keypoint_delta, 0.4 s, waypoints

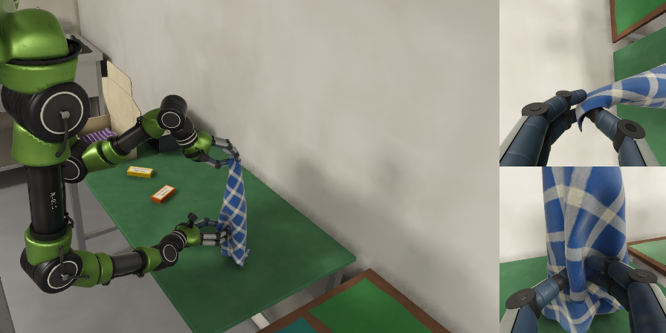R -5 924 1126, 90 7 44, 44 0 -90, 14, tips 0 -15 145, 12 15 147, -12 17 146. L 12 674 1145, 89 39 23, -38 92 -10, 0, tips 0 3 145, 12 -4 146, -12 -2 146. Base. Camera 1071, 4 52 85, 100 -9 0

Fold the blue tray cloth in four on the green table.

R500500500506500488494500512t500508500i500492500m500494500 L500500500t500472480i500524487m500523486 B500500500
